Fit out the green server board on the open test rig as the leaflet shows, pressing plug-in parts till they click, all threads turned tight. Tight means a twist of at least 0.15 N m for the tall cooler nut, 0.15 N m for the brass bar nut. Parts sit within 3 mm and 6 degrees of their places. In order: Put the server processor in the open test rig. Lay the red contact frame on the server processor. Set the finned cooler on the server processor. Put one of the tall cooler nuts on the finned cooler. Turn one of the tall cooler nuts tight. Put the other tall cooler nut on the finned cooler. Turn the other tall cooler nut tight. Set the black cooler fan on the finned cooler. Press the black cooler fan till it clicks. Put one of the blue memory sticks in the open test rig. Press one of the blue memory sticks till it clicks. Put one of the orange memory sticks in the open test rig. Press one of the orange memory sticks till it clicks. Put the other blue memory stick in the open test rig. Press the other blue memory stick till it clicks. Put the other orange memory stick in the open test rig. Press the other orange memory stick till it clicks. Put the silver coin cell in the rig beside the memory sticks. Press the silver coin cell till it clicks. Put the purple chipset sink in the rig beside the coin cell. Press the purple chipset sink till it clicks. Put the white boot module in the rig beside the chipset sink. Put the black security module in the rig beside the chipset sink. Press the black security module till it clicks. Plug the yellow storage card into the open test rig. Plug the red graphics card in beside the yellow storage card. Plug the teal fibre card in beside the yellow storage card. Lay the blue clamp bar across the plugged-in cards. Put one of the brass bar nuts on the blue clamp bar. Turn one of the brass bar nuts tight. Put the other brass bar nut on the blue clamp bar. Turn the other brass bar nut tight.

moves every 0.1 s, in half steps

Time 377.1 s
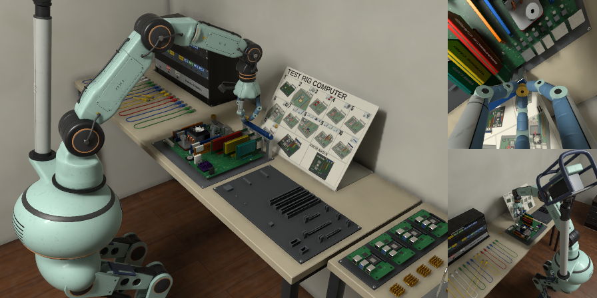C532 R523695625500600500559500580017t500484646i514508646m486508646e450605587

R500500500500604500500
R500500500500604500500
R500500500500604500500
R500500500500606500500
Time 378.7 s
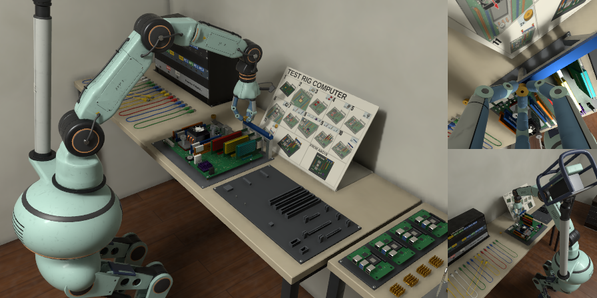C532 R523695625500600501450501413017t500484646i514508646m486508646e450605587

R500500500500560500500
R500500500500522500500
hold
hold
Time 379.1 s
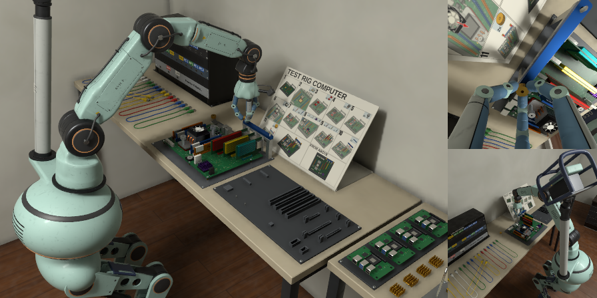C532 R523695625500600501422501437017t500484646i514508646m486508646e449605587

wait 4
R500502500
hold
hold
R500500500t500506498i491496496m508494496
R500498500499494502500t500502499i497499499m503498499
R500498500500458500500t500499500i501501500m499501500
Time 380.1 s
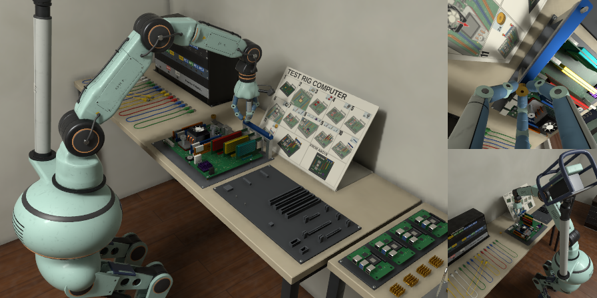C532 R522695625500600501424500436017t500483647i514509647m486508647e450605587

R500500500500418500500t500497500i503502500m497502500
R500500500500400500500t500497500i503501500
R500500500500394500500
R500500500501396498500m498501500
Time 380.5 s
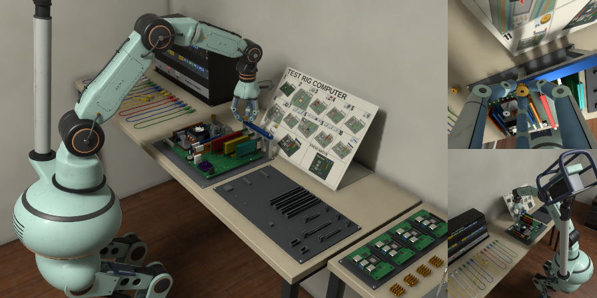C532 R522695625499600501472501404023t500480647i517510647m483510647e450605587

R500500500501396498500i501500500
R500500500500394500500
R500500500500394500500t500499500i501500500
R500500500500396500500
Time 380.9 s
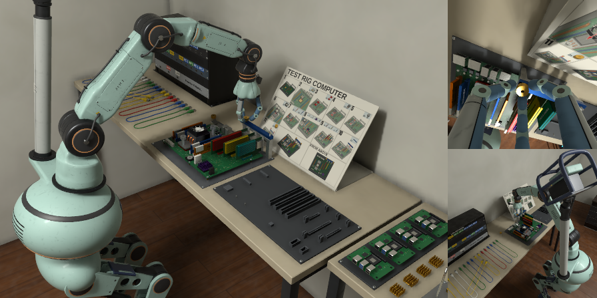C532 R522695625500600501556501417025t500480647i518510647m482510647e450605587

R500498500500396500500
R500500500500396500500
R502500501500396500500
R500500500500394500500
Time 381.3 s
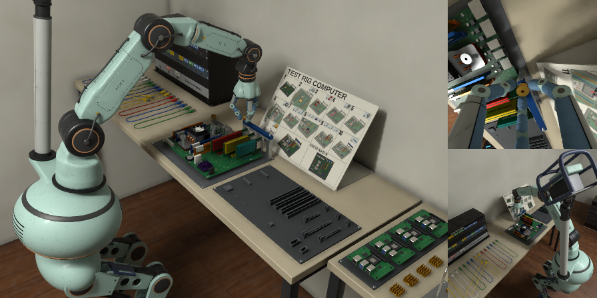C532 R523695625500600500598500480026t500479647i518510647m482510647e450605587

R500500500500394500500
R500500500500398500500
R500500500500394500500
R500500500502394501500
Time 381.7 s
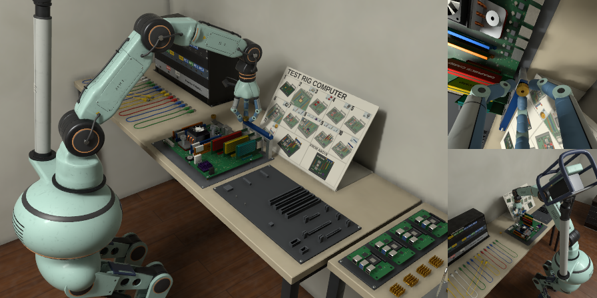C532 R523695625500600500584500555026t500479647i518510647m482510647e450605587

R500500500502394501500
R500500500501398498500
R500500500501396498500
R500500500500396500500
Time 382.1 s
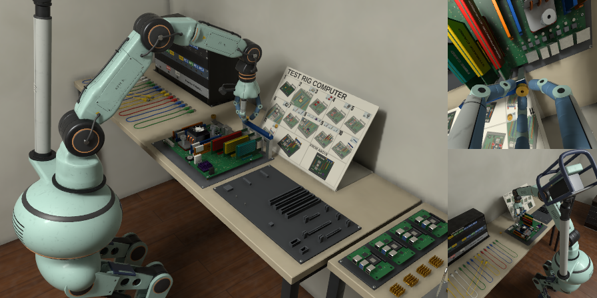C532 R522695625500600501520499598026t500479647i518510647m482510647e449605587

R500500500498396499500
R500500500498396499500
R500500500500394500500
R500500500500396500500
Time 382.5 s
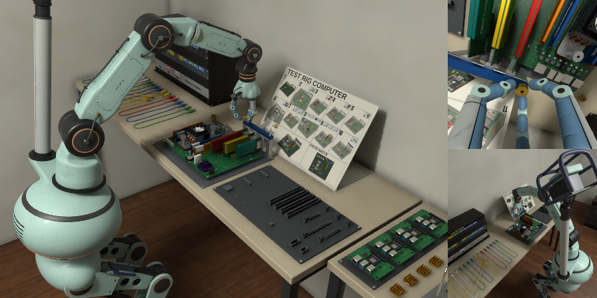C532 R522695625500600501445499584026t500479647i518510647m482510647e450605587

R500500500501396498500
R500500500501396498500
R500500500500398500500
R500500500500396500500
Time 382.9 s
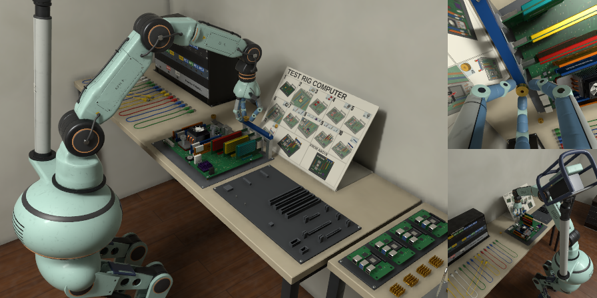C532 R523695625500600501405500530026t500479647i518510647m482510647e449605587

R500500500500402500500
R500500500500438500500
R500500500500478500500
hold
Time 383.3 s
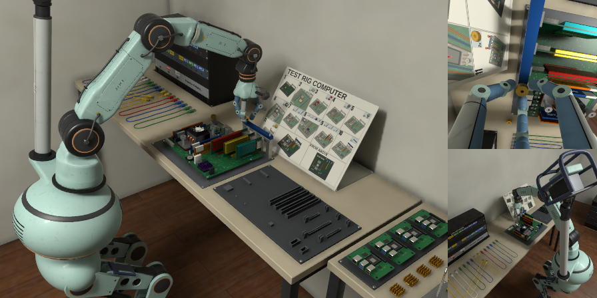C532 R523695625500600501403500474026t500479647i518510647m482510647e450605587

hold
Rt500506500i495497500m505497500
hold
Rt500506500m505497500
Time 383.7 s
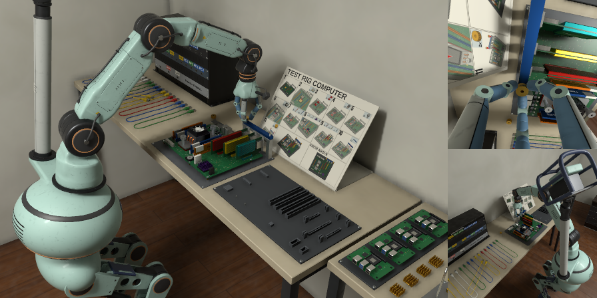C532 R523695625500600501403500474019t500483648i515509647m485509647e450605587

Rt500500499m501499500
Rt500504497i495497497m505497497
R500502500t500508496i491495495m509495495
Rt500511495i488493493m512493493
Rt500510496
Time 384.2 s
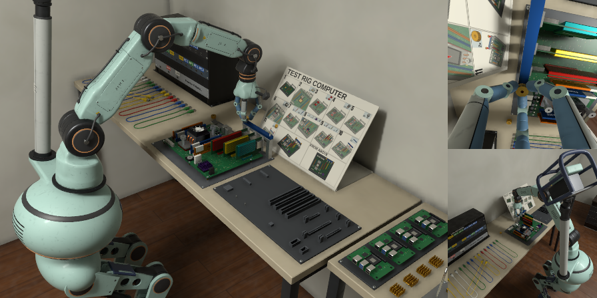C532 R523695625500600501403500475017t500484646i514508646m486508646e450605587

R500500500500508500500
R500500500500544500500
R500500500500582500500
R500500500500600500500
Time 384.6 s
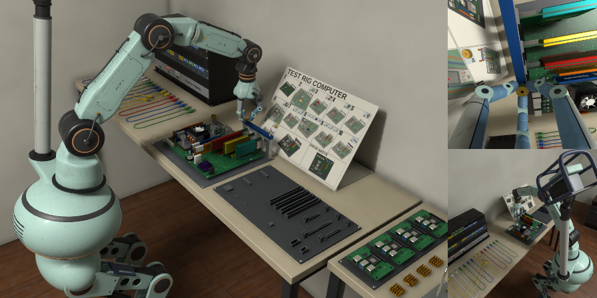C532 R523695625500600501400500506016t500484646i514508646m486508646e450605587

R500500500500604500500
R500500500500604500500
R500500500499606502500
R500498500499604502500
